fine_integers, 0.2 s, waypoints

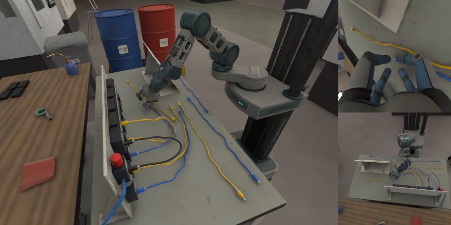R 633 -184 45, 29 -56 -78, 37 82 -45, 34, tips 0 -26 157, 26 0 157, 0 27 157, -26 0 158. Base. Camera 693 653 632, -18 -74 -65, -96 28 -6
63313,-18389,4490,3898,26082,-7524,3414,0,-2638,15717,2610,0,15738,0,2676,15744,-2650,0,15754,0,0,0

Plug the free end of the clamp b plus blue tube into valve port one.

63395,-18638,3164,3937,26092,-7503,3471,0,-2644,15715,2599,0,15742,0,2693,15771,-2660,0,15750,5,0,1
